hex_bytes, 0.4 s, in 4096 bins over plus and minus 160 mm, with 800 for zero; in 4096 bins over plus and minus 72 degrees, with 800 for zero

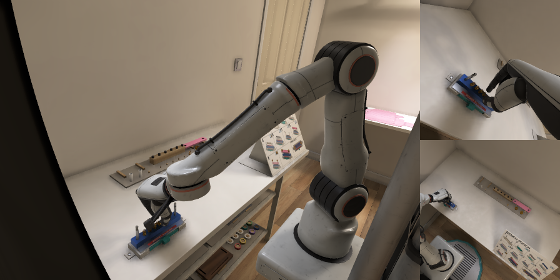R -118 538 598, 10 96 28, -77 -10 62, 4, tips 21 48 177, 22 85 178, 9 62 105, -14 58 92, -31 55 84. Base. Camera 1406, 3 41 91, 100 -7 0

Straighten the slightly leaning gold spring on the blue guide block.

8627F97FA7FF7667F1F8C8008008008008008008008008008017F880D800800800800800800
